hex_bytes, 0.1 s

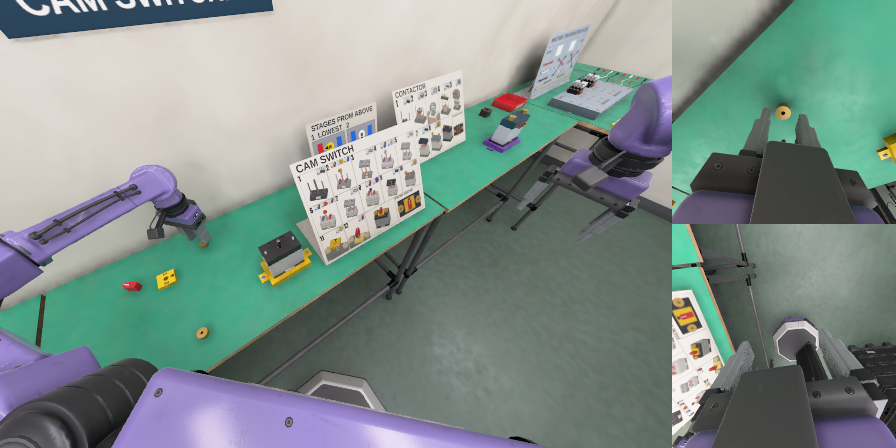R 426 331 289, 0 100 0, 65 0 -76, 94. L -410 541 395, 0 100 0, 98 0 -21, 38. Base. Camera 589, 0 77 63, 100 0 0

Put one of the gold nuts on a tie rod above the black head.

8008008008008008000007F07F786580080080099A800800800
